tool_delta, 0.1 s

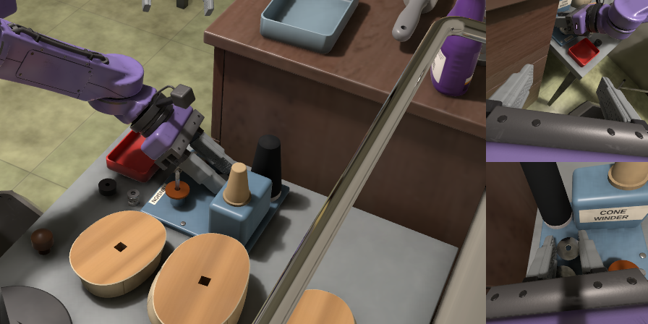R 12 805 827, 77 59 -26, -32 0 -95, 34. L -69 679 1100, 8 56 -82, -97 -14 -20, 94. Camera 838, 4 68 73, 100 -6 0

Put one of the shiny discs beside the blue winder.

R500500500500500500511 L500500500
